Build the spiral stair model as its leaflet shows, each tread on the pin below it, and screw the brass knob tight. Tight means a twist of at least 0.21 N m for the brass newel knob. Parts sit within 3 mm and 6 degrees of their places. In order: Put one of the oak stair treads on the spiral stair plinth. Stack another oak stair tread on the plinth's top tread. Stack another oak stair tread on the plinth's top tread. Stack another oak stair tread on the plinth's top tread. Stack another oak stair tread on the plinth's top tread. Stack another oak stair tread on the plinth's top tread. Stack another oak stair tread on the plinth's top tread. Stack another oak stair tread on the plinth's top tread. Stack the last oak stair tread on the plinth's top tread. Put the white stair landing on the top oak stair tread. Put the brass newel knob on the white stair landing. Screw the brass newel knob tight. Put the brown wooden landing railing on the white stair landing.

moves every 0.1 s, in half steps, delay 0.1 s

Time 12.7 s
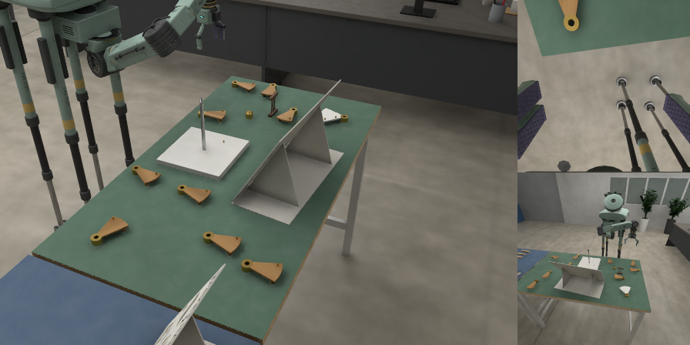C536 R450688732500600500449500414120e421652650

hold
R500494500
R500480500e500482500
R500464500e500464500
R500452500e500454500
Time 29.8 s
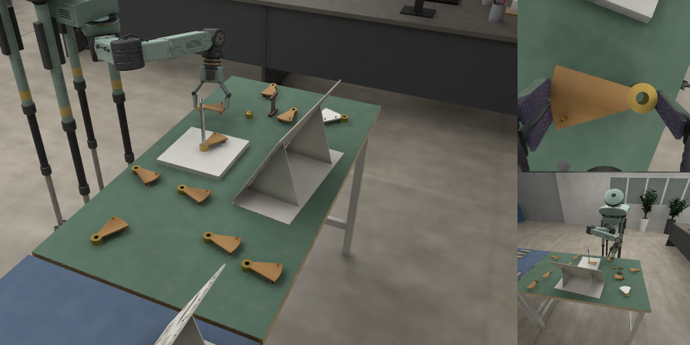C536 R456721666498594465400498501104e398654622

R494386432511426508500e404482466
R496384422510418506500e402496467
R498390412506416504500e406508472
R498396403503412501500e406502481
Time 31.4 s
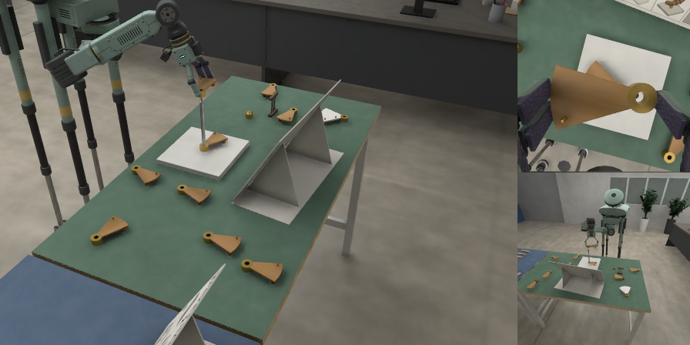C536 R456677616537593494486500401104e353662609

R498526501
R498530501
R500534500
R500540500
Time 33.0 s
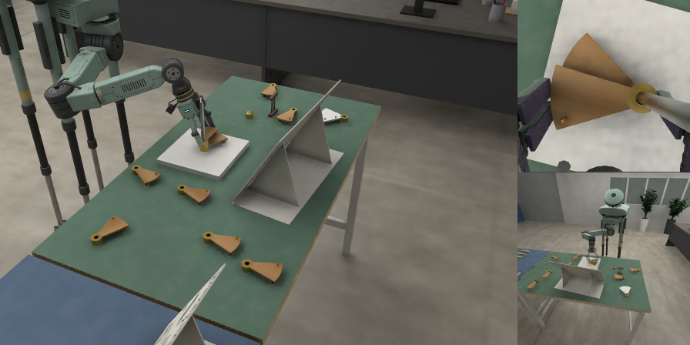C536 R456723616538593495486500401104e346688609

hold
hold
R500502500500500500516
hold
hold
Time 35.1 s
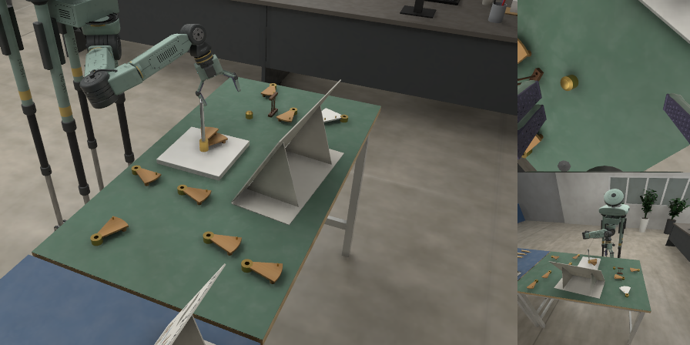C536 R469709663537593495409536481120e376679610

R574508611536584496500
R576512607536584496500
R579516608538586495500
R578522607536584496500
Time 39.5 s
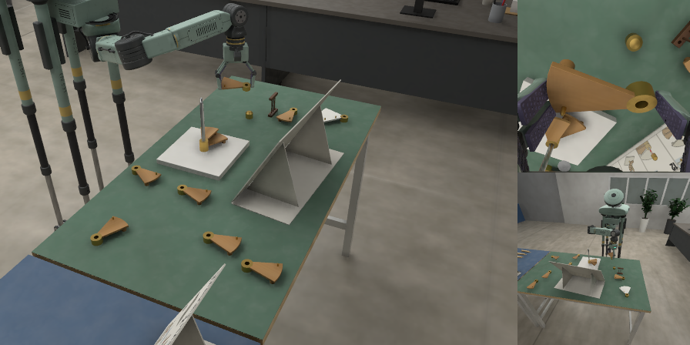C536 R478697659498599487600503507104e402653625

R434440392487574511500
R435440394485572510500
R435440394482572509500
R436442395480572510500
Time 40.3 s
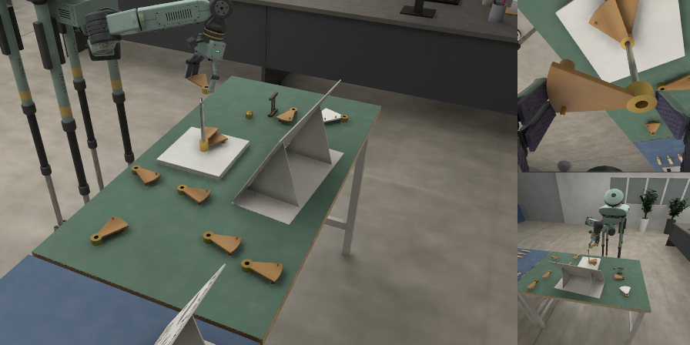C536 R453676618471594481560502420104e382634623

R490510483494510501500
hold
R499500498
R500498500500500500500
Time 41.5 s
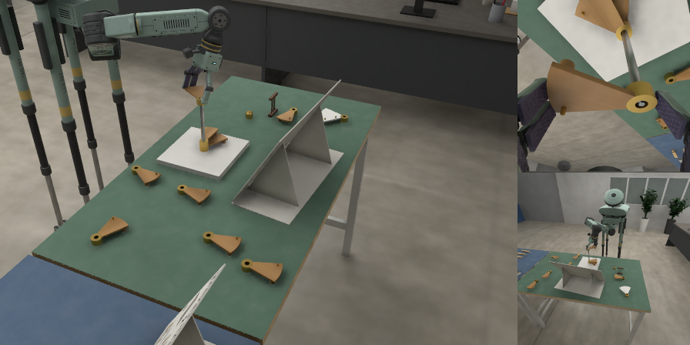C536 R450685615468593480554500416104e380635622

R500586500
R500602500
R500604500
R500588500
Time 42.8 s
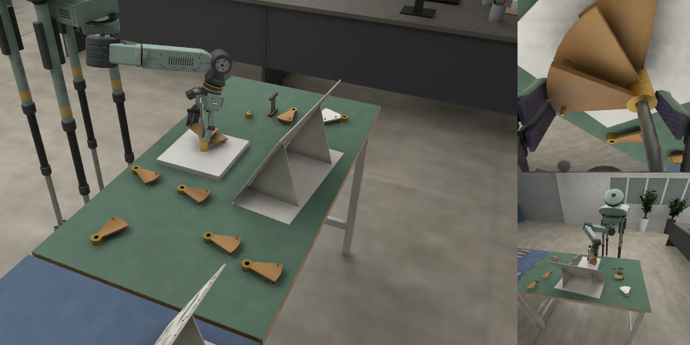C536 R450718615469593479554500416104e381650616

hold
hold
hold
hold
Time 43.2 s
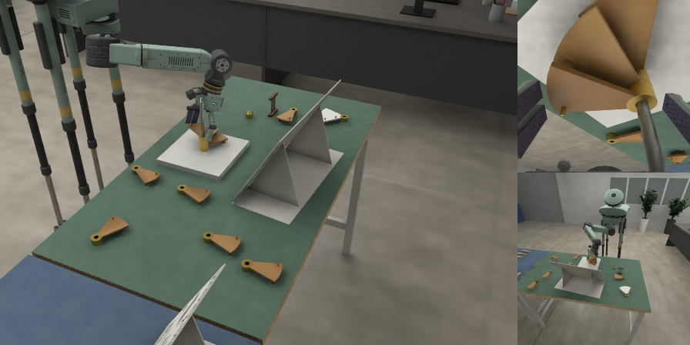C536 R450718615469593479554499416120e381650616

R501494502
R504480505500498500500
R516462515502492499500
R531448527505484497500e519486511
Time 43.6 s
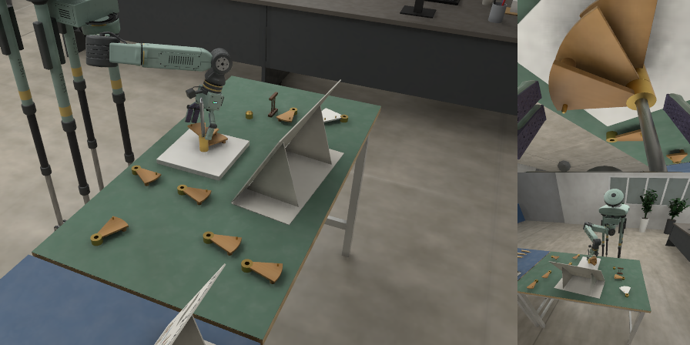C536 R451717615469593479554500416120e381649616

R549448547509470496500e528492513
R570462566514450491500
R585482579515434490500
R595502587514424489500
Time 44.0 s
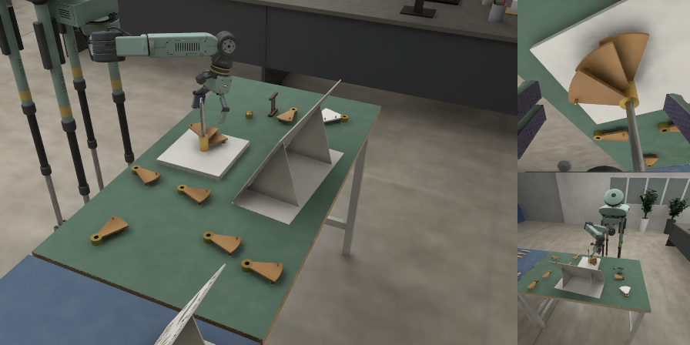C536 R461707624477595479572502430120e386647619

R600516587513418489500
R603526584508416489500
R605528580503416488500
R605530574499416489500
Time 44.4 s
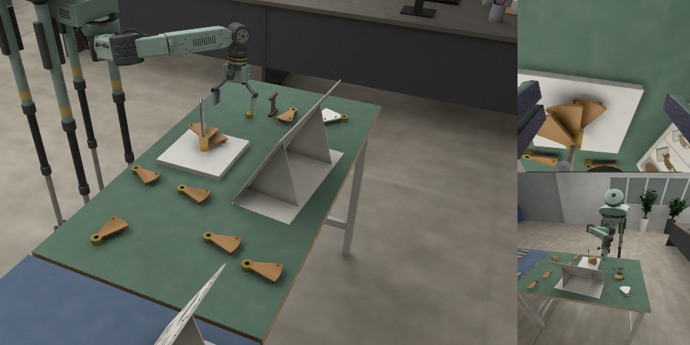C536 R479708640493598480597501475120e400651624

R608532572497414488500
R608534568492416488500
R607536566488416488500
R606534562484420490500
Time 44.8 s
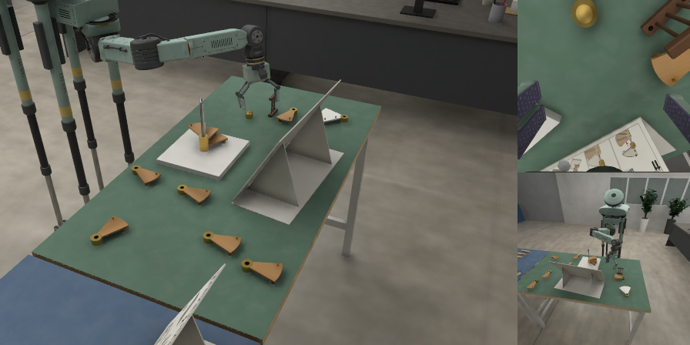C536 R504715658514597481590495543120e413657631

R594534552484430490500
R575528539487444491500
R555524527488460493500
R534520515491476495500
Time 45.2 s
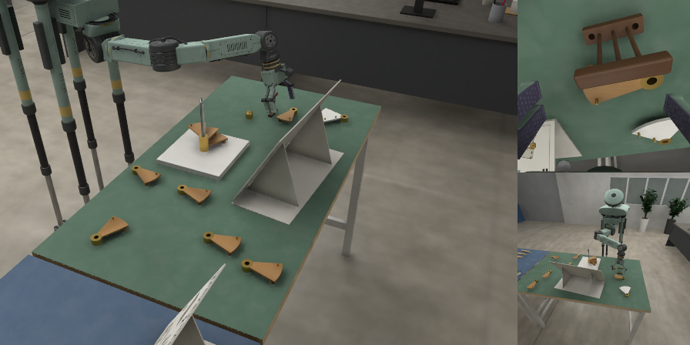C536 R524722670529594483557498582120e424663641

R520514508496486497500
R507506501499496498500
hold
hold
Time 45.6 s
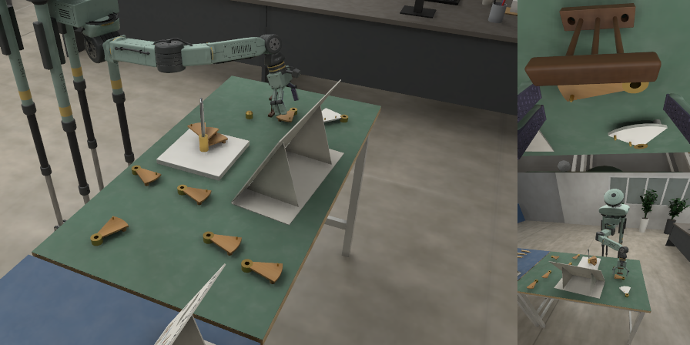C536 R529725672533593483546500589120e427665644

R499514498
R498530496
R499536498
R499530498500500500473
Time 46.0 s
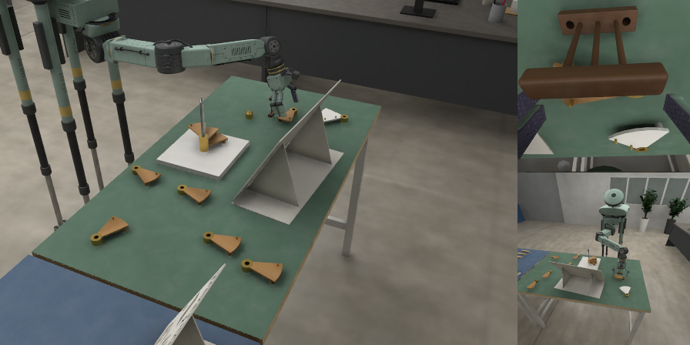C536 R528728672533593483547500588120e427666644

R500518500
R500506500
hold
hold
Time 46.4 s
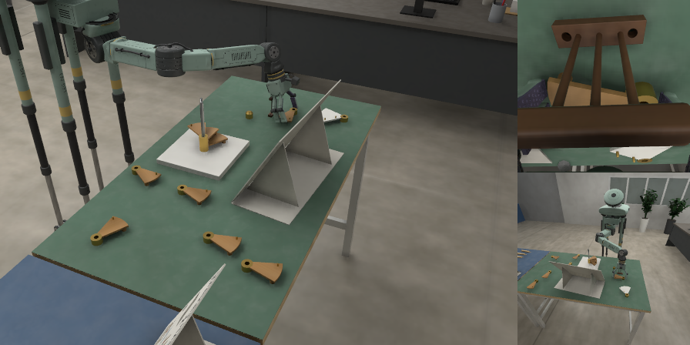C536 R528732672533593483547500588108e427668643

hold
R500498500
R499486498
R497468495502504499500
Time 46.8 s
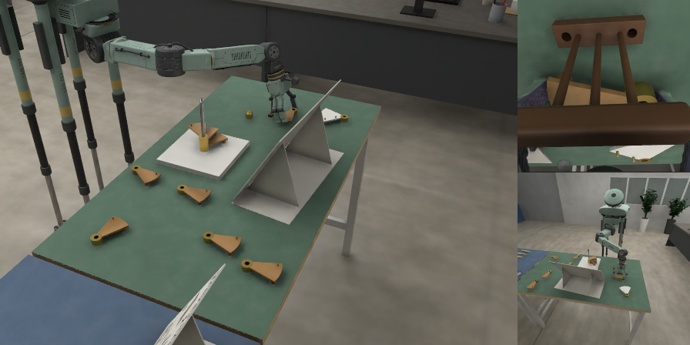C536 R528732672533593483547500588104e427668643

R491444478503512501500
R484424457504520505500
R469416431508534507500
R455416411511548508500
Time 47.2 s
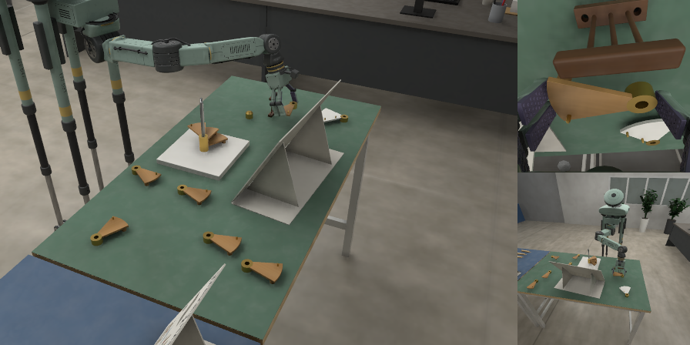C536 R527721667530593482553499585104e425663642

R442424403509556509500
R432428402507560510500
R423434409504562509500
R414432410502564508500
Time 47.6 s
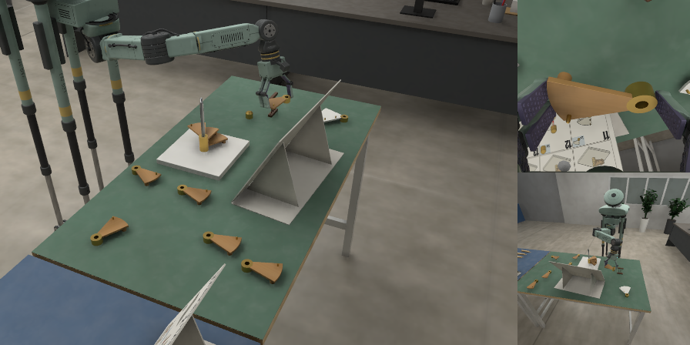C536 R515705648518596479581498558104e418654637

R409434422502562508500
R402434430499562507500
R395436440496560506500e439462474
R389436445494560505500
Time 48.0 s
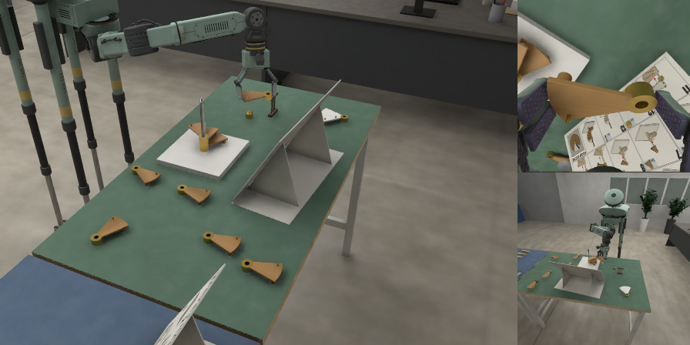C536 R496691630502597475599501515104e406645631

R384438449494560505500
R383440455491560504500
R380448458488560503500
R382460464488556503500
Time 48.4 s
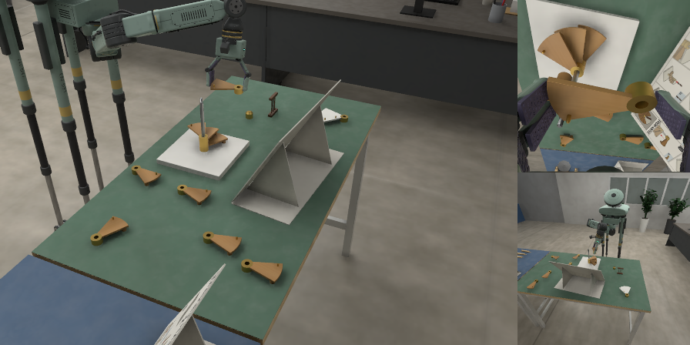C536 R472678620489595472596503472104e390636626

R400484473490544503500
R424504481492534502500
R455520490495520503500
R478526495498510501500
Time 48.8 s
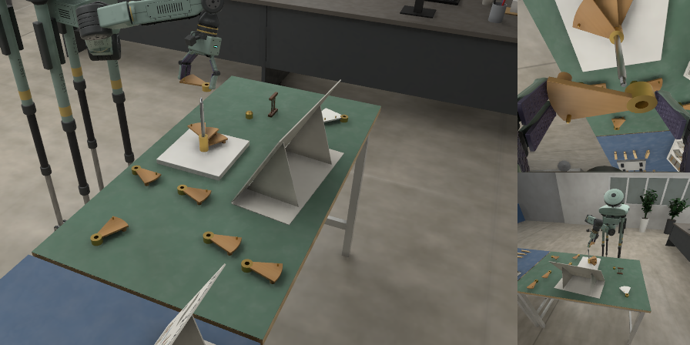C536 R451673614479593470582500442104e375630624

R493520499500504500500
hold
hold
hold
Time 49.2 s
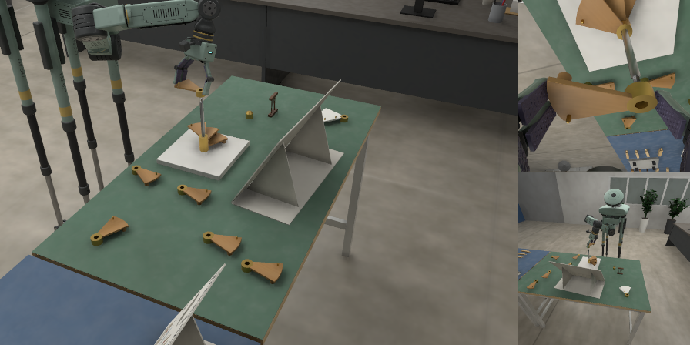C536 R448677613477593471579500438104e373631623

R499508498
R501520497
R501526497
R500530500
R500536500
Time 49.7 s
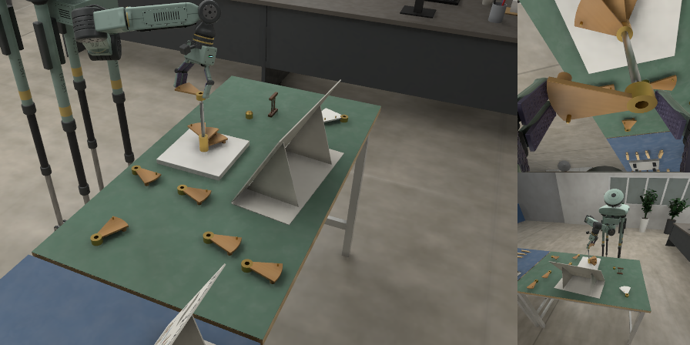C536 R448680613477593471579500438104e373632622

R500544500
R500564500e500532482
R500584500e503542479
R500594500
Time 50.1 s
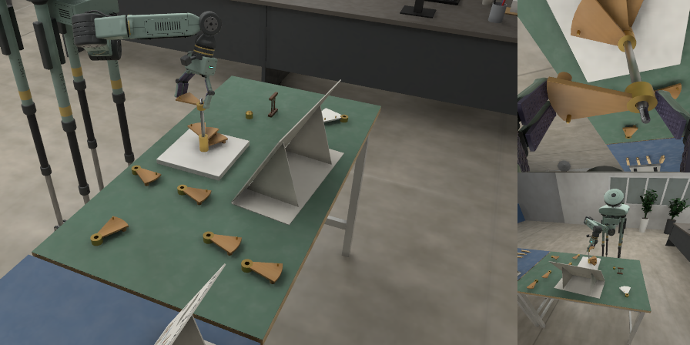C536 R448688613477593471579500438104e372637619

R500592500
R500570500
R498550501
R500532500
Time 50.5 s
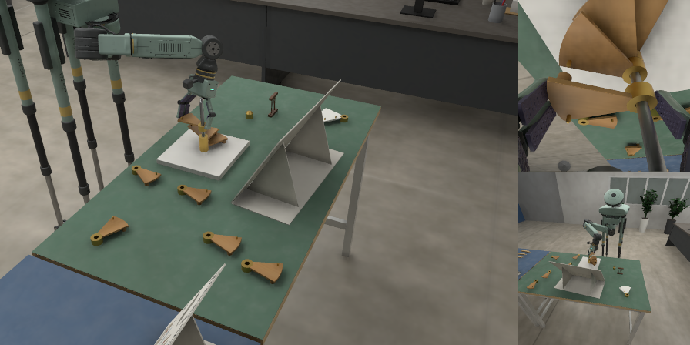C536 R448709613477593471579500438104e373645616

R500522500
R500510500
hold
hold
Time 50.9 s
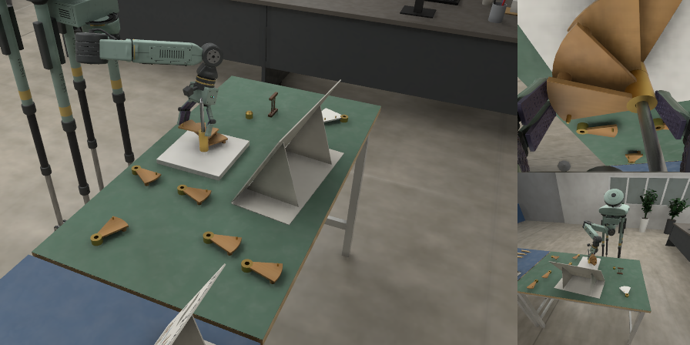C536 R448714613477593470579500438104e374647615

R500502500500500500516
hold
hold
hold
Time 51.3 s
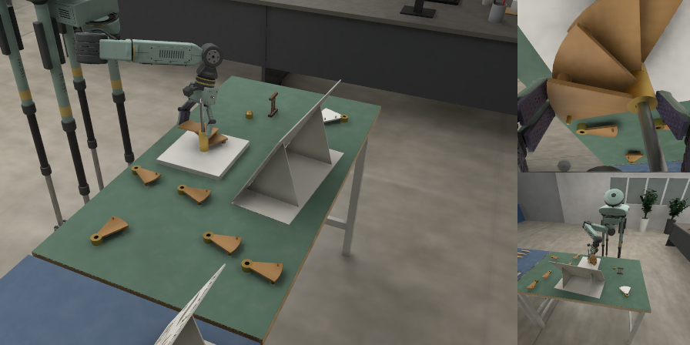C536 R448714613477593470579499438108e373647615

hold
hold
R501492502
R504480505
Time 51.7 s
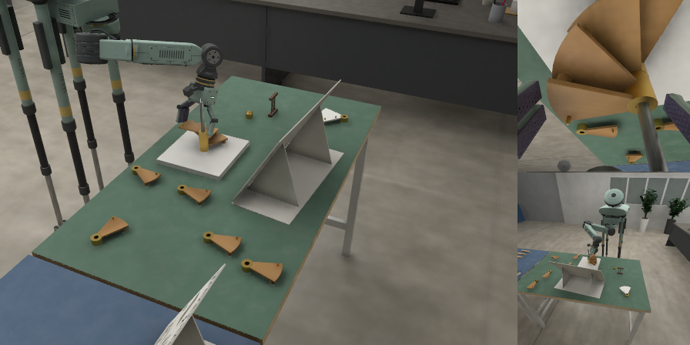C536 R448714613477593470579500438120e373647615

R510456511
R514428515
R517402516
R519382515
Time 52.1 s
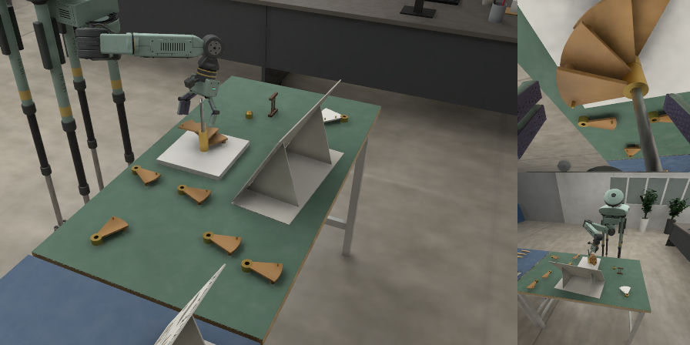C536 R450705615477593470579499438120e375643617

R514378515
R506390513e513460527
R503412510
R500444504
